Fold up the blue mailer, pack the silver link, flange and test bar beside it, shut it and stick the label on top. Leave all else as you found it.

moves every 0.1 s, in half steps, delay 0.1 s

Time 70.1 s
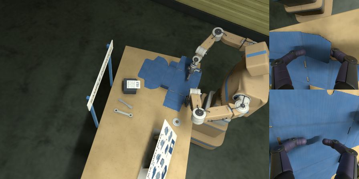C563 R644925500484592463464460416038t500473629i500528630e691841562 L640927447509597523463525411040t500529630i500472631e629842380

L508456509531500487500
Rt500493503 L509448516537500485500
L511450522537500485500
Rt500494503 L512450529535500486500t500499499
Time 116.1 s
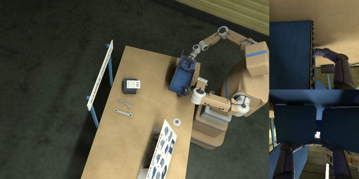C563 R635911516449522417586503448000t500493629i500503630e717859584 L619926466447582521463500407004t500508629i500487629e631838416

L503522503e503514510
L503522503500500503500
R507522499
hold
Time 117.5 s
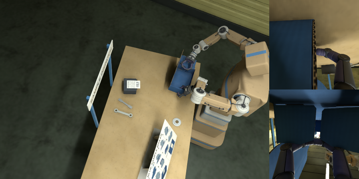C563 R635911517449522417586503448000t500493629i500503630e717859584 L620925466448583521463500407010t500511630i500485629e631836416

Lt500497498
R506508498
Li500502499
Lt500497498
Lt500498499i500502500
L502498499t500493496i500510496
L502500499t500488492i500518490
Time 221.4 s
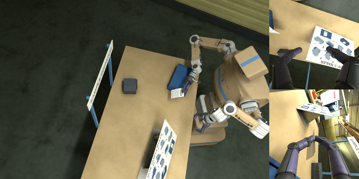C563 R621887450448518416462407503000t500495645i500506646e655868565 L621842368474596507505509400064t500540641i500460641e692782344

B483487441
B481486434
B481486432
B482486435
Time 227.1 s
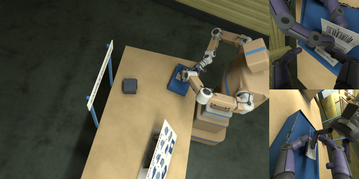C563 R638899491427524436453414521023t500478647i500518647e709871589 L626902504510581558499558419060t500536639i500460641e639829413

Rt500503499 Lt500511502
Lt500512502
Lt500513502
Rt500503499 L503502497t500513502
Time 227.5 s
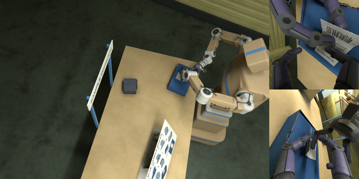C563 R638899491427524436453414521022t500480646i500518647e709871589 L626902504510581558499558419060t500537640i500460641e639829413

R502498499 L505492496t500514502
R500500500 L512486492
R500502500 L524486488t500512501
L525494486t500508500e500490487
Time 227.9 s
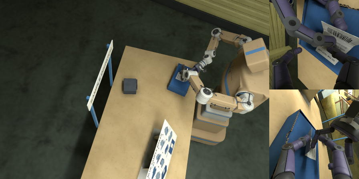C563 R638899491427524436453414521021t500481646i500518647e709871589 L626901504510581558499558419066t500542641i500460641e639828412

R502498499 L515506490t500504500e499500493
L506516495t500501500
Rt500499501 L504520499t500501500
L504520502t500501500
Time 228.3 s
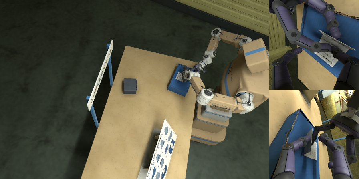C563 R638899491427524436453414521019t500483645i500518647e708872589 L629900502510581558499558419069t500545641i500460641e639827410

Lt500502501
Rt500499500
hold
L504510502
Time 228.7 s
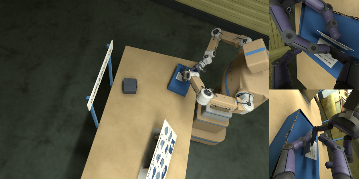C563 R638899491427524436453414521020t500481646i500518647e708872589 L629902502510582557499557418064t500540640i500460641e639827411

Lt500506503
hold
Lt500507503
Lt500508503
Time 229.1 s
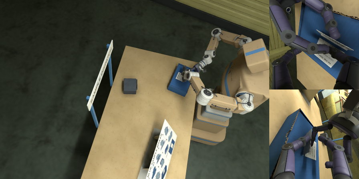C563 R638899491427524436453414521021t500481646i500518647e708872589 L629902501510582557499557418062t500539640i500460641e639827410

hold
Lt500509502
R503498503
Lt500510502
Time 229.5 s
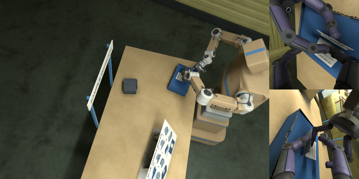C563 R638899491427524436453414521021t500481646i500518647e708872589 L629902501510582557499557418062t500539641i500460641e639827410

R503498500
Lt500510502
hold
hold
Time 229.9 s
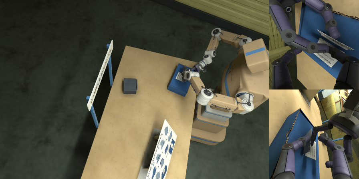C563 R638899492427524436453414521021t500481646i500518647e709872589 L629902502510582557499557418063t500539641i500460641e639827410

R512494495 Lt500511502
R521490490
R525488489e503498497
R527486488501500502500 Lt500511502
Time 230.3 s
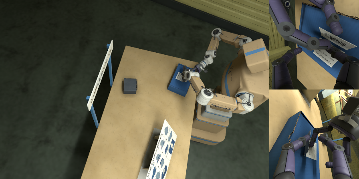C563 R640898491427524436453414521021t500481646i500518647e709872589 L629902502510582557499557418063t500539641i500460641e639827410

R531474487504500507500
R532462486506500513500 Lt500511502
R531448487508500519500
R528448487508500519500
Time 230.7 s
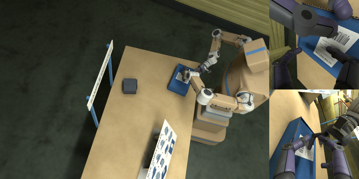C563 R646892488426522437458411518021t500481646i500518647e711873588 L629902502510582557499558418064t500540641i500460641e639827411

R518464490504500515500
Lt500512502
R502496499
R502498499500500500500
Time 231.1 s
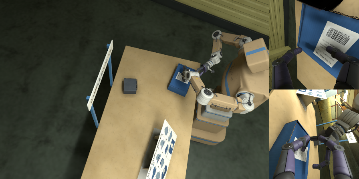C563 R649886487424517437466407515021t500481646i500518647e712876587 L629902502510581557499558418064t500540641i500460641e639827411

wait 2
L509492498
L517476496
R503496500 L537480485
L553494476t500499499
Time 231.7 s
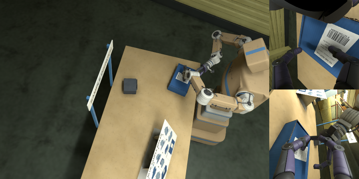C563 R649887487424518437466407515021t500481646i500518647e712877587 L630900502510581557499558418069t500546642i500460641e639826409

L539514480502500499500t500492499
L516528491t500490498
L503524497
L500510500
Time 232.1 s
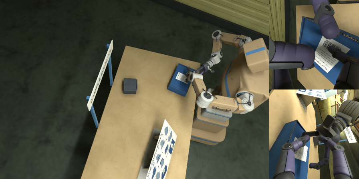C563 R649886487424518437466407515021t500481646i500518647e712876587 L637901498510581558499559419065t500542641i500460641e638827405

L494486505
L484470509
L462472517t500502501
L441486526
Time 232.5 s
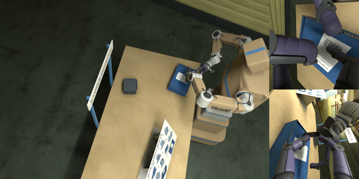C563 R649886487424518437466407515021t500481646i500518647e712876587 L636901499510581558499558419063t500540640i500460641e638827406

L431498533
L434504530
L457516518t500499500
L485526504
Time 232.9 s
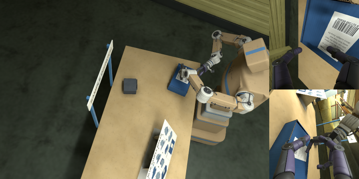C563 R649886487424518437466407515021t500481646i500518647e712876587 L622899505511581558499558419065t500541641i500460641e640828416

L500522497
hold
Lt500506501
Lt500508502
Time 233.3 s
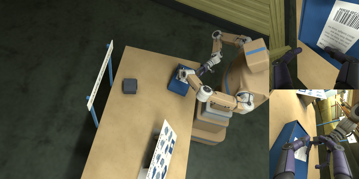C563 R649886487424518437466407515021t500481646i500518647e712876587 L620902506511581558499558419059t500535639i500460641e640830418

Lt500509502
Lt500510503
R502496499t500495500i500505500 L503500500t500510503
R501484502497500505500t500483500i500517500 L503476500t500511503
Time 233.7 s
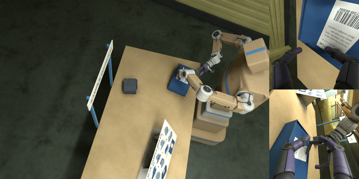C563 R649886487424518437466407515021t500481646i500519647e712876587 L620902506510581558499558418060t500536639i500460641e640830418

R501470504491500511500 L503448495t500511502e502466490
R504462505490500513500 L506424474t500504500e500448466
R504462505490500513500 L511414454t500496499
R504462505489500515500 L510410444t500494499
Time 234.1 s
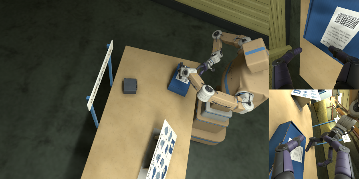C563 R649880488423509437472406520053t500464646i500534647e713877588 L620891503510581558499558419070t500546642i500460641e640823415

R502462506488500513500 L511412441
R501462507489500515500e501496504 L511412441
R500464506490500513500 L512420446
R501478502494500508500 L507448465
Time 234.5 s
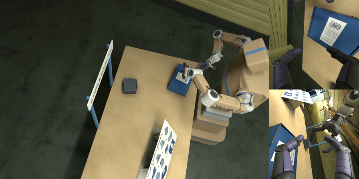C563 R649873490423496436481406528055t500464646i500535647e715877589 L622873492510581558499559419065t500541641i500460641e641813401

L504478486
hold
hold
hold
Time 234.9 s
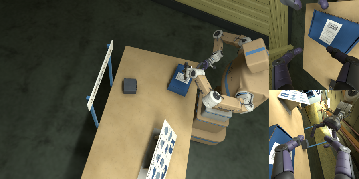C563 R649871490423493436483406530055t500464646i500535647e715877589 L622869489510581558499559419064t500541641i500460641e642809398

L503498497
R503496497
L506498498
R502498496
hold
R503498497 L502496499
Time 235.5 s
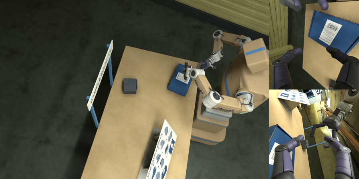C563 R649871490423493436483406530055t500464646i500535647e715877589 L623869489510581558499558419064t500541641i500460641e642809397

hold
hold
hold
hold
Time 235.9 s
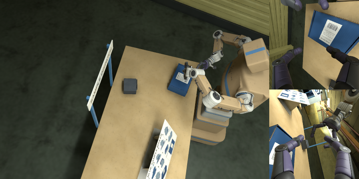C563 R649871490423493436483406530055t500464646i500535647e715877588 L623869489511581558499558419064t500541641i500460641e642809397

hold
hold
hold
hold
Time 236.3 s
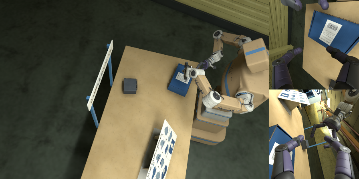C563 R649871490423493436483406530055t500464646i500535647e715877589 L623869489511581558499558419064t500541641i500460641e642809397

done
